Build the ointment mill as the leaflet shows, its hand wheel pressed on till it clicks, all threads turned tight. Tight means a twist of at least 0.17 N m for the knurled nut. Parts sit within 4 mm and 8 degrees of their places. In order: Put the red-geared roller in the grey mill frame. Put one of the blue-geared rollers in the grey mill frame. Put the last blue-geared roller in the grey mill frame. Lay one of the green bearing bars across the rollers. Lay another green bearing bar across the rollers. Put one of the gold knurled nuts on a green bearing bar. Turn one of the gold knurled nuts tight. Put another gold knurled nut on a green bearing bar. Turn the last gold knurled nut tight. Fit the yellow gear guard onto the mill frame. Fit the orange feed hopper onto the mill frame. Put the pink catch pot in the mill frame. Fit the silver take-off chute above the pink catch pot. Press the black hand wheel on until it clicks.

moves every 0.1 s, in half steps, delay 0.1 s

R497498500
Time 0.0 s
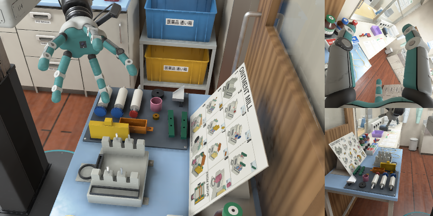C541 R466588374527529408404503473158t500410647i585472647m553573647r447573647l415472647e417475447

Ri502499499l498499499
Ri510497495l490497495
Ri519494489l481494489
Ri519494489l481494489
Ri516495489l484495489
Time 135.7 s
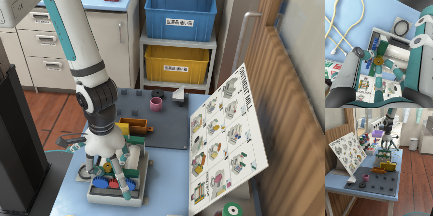C541 R469663375500600501547499588030t500477646i612464630m514519647r487518646l387463629e433512411

R497498502500396500500
R498498501500396500500
R498498501499408498500
R498498501499448498500
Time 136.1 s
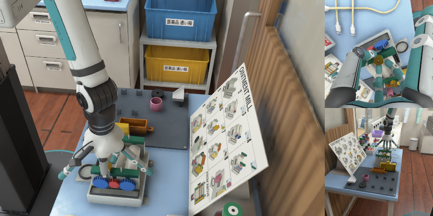C541 R469663375500600501481499598030t500477646i612464630m514519647r487518646l387463629e433512411

R498498501500484500500
hold
hold
Rt500502500i501500499m499498500r501499500
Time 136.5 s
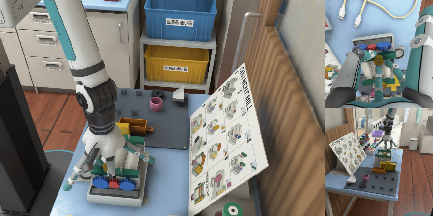C541 R469663375500600501459500591030t500477646i612464630m514519647r487518646l387463629e433512411

R497496502500504500500t500504500m497496500r502497500
R497496502500506500500
R498498501500512500500t500504500m497496500r502496500
R498500501500546500500t500499500m497496500r503496500
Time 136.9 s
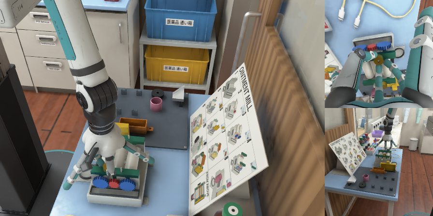C541 R469663375500600501464499593023t500480647i610464632m511516647r488516646l387463629e433512411

R498498501500582500500t500499500m497496500
R498498501500600500500t500503499m498498499r501499499
R498498501498602501500t500508497i500500499m496496496r502496497l502501502
R498498501498604501500t500511495i497501502m494493494r504493495l505502505
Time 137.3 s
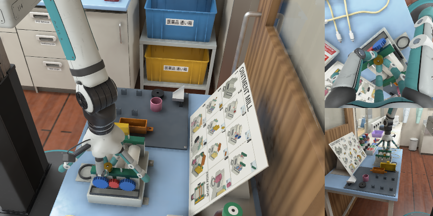C541 R469663375500600500529500596021t500481647i610464632m511514647r490516647l388463630e433512411

R498498501500604500500t500511494i494502505m494492494r505491494l507502506
R498498501500604500500i495502504r505491495l507502506
R498496501500604500500t500510495i496501503l506502505
R498496501500604500500l506502505
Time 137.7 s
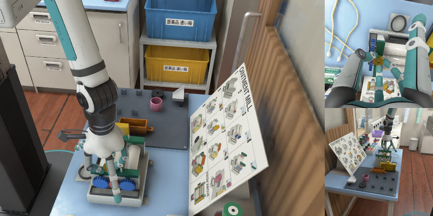C541 R469663375500600500583500556019t500482646i602467639m510514646r490515646l394465635e433512411

R498496501500604500500i499500500l505502504
R498496501500604500500
R498496501500604500500
R497496502500604500500
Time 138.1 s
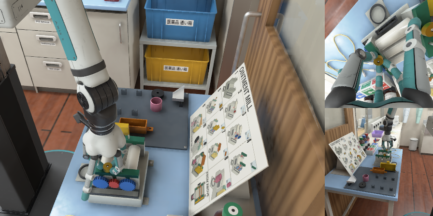C541 R469663375500600500596500473019t500482646i596469643m510514646r490515646l399467640e433512411

R497496502500604500500
R497496502500604500500
R497496502500602500500
R497496502500602500500m493493495l501500500
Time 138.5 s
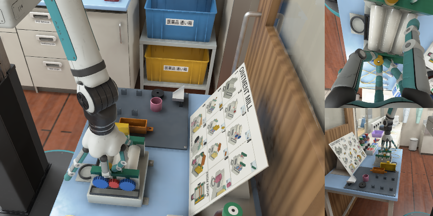C541 R469663375500600500551500414020t500482646i595469643m511514646r491516646l400468640e433512411

R497496502500604500500
R497496502500604500500
R497496502500604500500l504501502
R497496502500604500500l506502503
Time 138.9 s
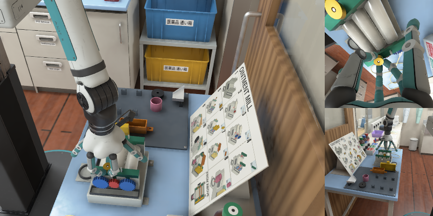C541 R469663375500600500477500403019t500482646i595469643m510514646r491516646l401468640e433512411

R497496502500604500500
R498496504500604500500l505502503
R498496504500604500500t500510495l505502503
R498496504500604500500
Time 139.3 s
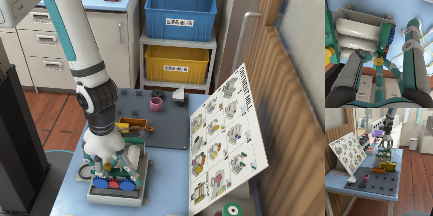C541 R469663375500600500416500446019t500482646i595469643m510514646r491515646l408470644e433512411

R498496504500604500500
R498496504500604500500
R498496504500604500500
R498496504500602500500
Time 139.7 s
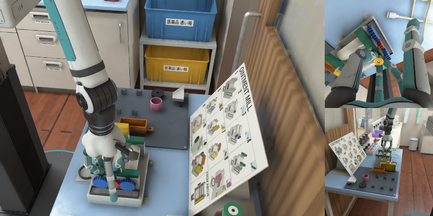C541 R469663375500600500401500511019t500482646i595469643m510514646r491515646l410471645e433512411

R498496504500576500500
R498496504500536500500
hold
hold
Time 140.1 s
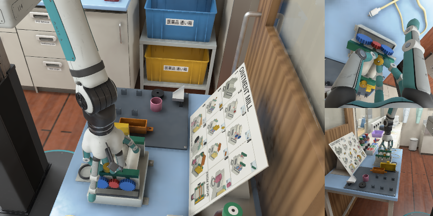C541 R469663375500600500415500553019t500482646i595469643m510514646r491515646l411471645e433512411

R500496503500496500500t500508496i503499498m495496497r503494497
R500498503498488501500t500502499i501500499m499499499r501498499
R500498503498454501500t500499500i501500500m501500500r500501500
R498496504500418500500m501500500r500501500
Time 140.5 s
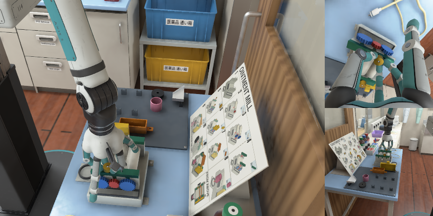C541 R469663375500600500408500540021t500481646i593470644m511515647r490516646l411471645e433512411

R498498504500398500500t500499500i502499499m501500500r500501500
R498498501500396500500t500499500r499501500
R498498501500396500500t500497500i503499498m502503500r498503500l496499498
R498498501500396500500m502503499
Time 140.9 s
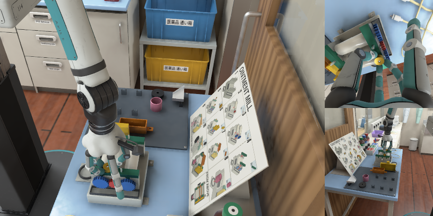C541 R469663375500600500406500466025t500479647i596469643m512517647r490517646l410471645e433512411

R498498501500396500500i503499498m502503499r498502500
R498498501502396499500i507498495m501501500l491497494
R498498501502396499500i508497494r498500500l488496492
R498498501500396500500i513496490l487496491
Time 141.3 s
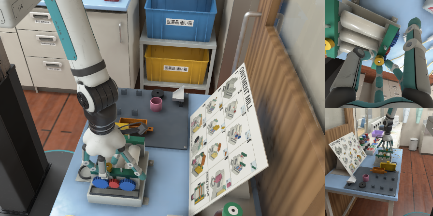C541 R469663375500600500457500410030t500477647i599468641m514519647r488519646l402468640e433512411

R498498501500396500500t500499500i510497492l488496491
R498498501500396500500l491497493
R498498501499396498500l493497494
R498498501499396498500i504498496
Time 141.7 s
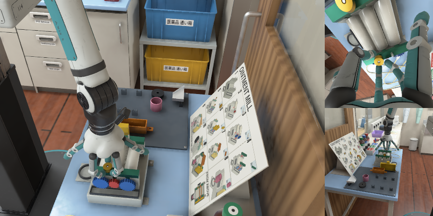C541 R469663375500600500532500405031t500476647i605466636m514519647r486519646l389464631e433512411

R497498502500396500500i504498496
R497498502500396500500
R498498501500396500500m501500500
R498498501498396501500
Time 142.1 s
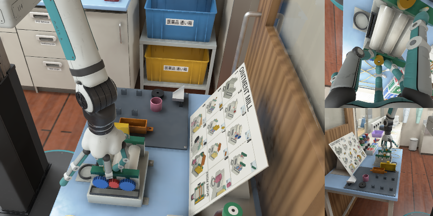C541 R469663375501600500589500454030t500476647i605466636m513518646r486519646l388463629e433512411

R498498501498396501500
R498498501500396500500i505499496
R498498501500396500500
R498498501500396500500
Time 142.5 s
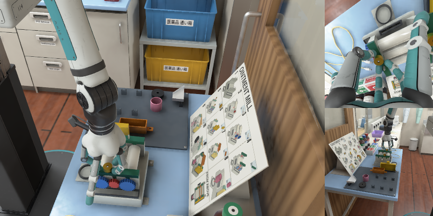C541 R469663375500600500596500529031t500476647i607465634m514519647r486519646l388463629e433512411

R498498501500396500500i504499497
R498498504500398500500i504499496
R500498503500396500500r500502501
R498498501500396500500i503499497
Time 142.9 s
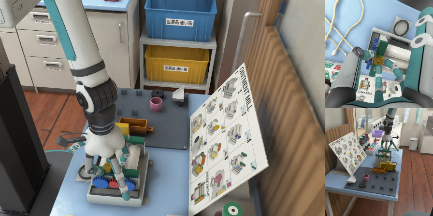C541 R469663376500600500548500588031t500476647i611464631m514519647r486518646l388463629e433512411

R497498500499396498500
R497498502499396498500
R498498501500396500500
R498498501500424500500
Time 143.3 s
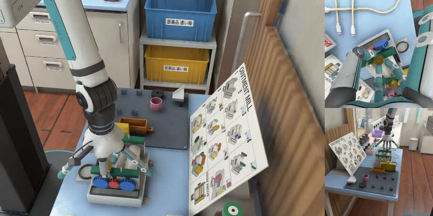C541 R469663375500600500474500596031t500476647i613464629m514519647r486519647l388463629e433512411

R498498501500466500500
R498498501500492500500
hold
Rr500499500
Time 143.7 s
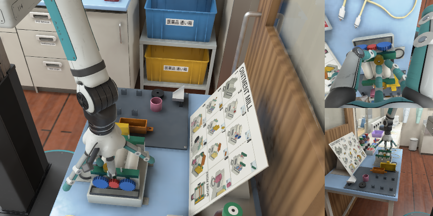C541 R469663375500600500459500591031t500476647i613464629m514519647r486519647l388463629e433512411

Rt500504500m498497500r502497500
R497498502499504498500t500505500m497496500r503496500
Rt500505500m497496500r503496500
R498498501500506500500t500505500m497496500r503495500
R498498501500530500500t500500499m497496500r503495500
